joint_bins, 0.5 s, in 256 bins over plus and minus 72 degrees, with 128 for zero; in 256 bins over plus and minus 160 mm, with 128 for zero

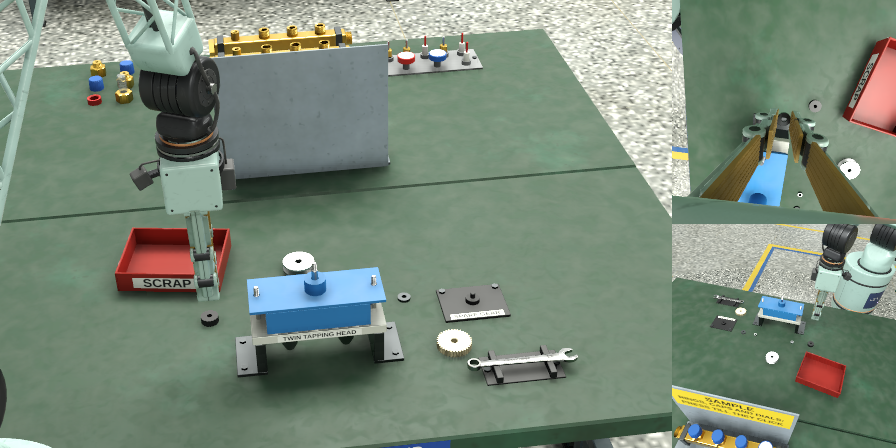R joints 69 29 132 -3 19 -119, 219 -512 139, -2 0 -100, 79 -61 -1, 20. Torso joints 156. Base. Camera -879 233 1137, 60 -56 -57, -70 -72 -3

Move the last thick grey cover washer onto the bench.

122 145 132 130 107 131 0 128 128 128 128
